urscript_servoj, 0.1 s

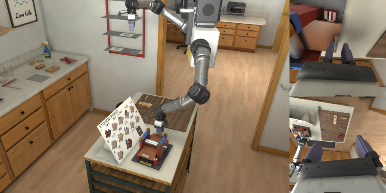R joints 122 21 -99 79 -62 98 -123, 544 -86 699, 0 0 -100, 0 -100 0, 94. L joints 14 72 -61 104 54 -54 14, 299 457 109, -1 3 -100, -42 -91 -2, 24. Torso joints 748. Base. Camera 345 1841 1195, 4 -86 -50, -100 -5 1
servoj([2.1242, 0.3723, -1.7327, 1.3819, -1.0744, 1.7134, -2.1385]) # right
rq_move(0) # right
servoj([0.2397, 1.2577, -1.0666, 1.8073, 0.9453, -0.9450, 0.2361]) # left
rq_move(190) # left
set_torso([0.748])
set_base([0.000, 0.000, 0.0000])

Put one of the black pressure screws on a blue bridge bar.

servoj([0.2837, 1.2068, -1.0926, 1.8705, 0.8377, -1.1257, 0.2411]) # left
rq_move(123) # left
set_base([0.000, 0.000, 0.0001])
